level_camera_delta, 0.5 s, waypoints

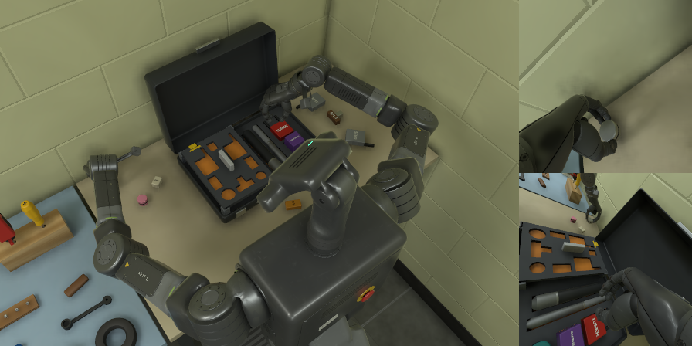R 51 1116 980, 0 100 0, -99 0 15, 20, tips 15 29 124, 23 65 125, 6 64 125, -10 40 66, -21 39 59. L -468 1243 838, 0 100 0, 59 0 -81, 34, tips 15 -21 124, 23 -70 125, 6 -71 125, -10 -40 65, -21 -39 59. Base. Camera 1268, 0 82 57, 100 0 0

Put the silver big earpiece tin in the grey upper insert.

R500500501500500500501t500500500i501499500m500500500r500500500l500500500 L512475498501499500484t502481495i499510498m500509497r500500495l501500495 B500500500
